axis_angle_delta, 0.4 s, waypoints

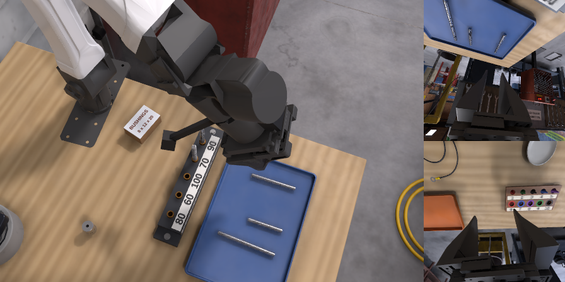R 399 -294 118, -6 1 -100, -8 100 1, 75. L 397 221 110, 63 3 -77, -7 100 -2, 28. Camera 400 -49 723, -12 41 -90, 96 28 0

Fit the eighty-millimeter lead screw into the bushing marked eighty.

right position: 0.0 0.0 0.0
left position: 3.3 0.4 -5.3; rotation: 0.18 0.19 0.96 2.0; gripper: 3.1
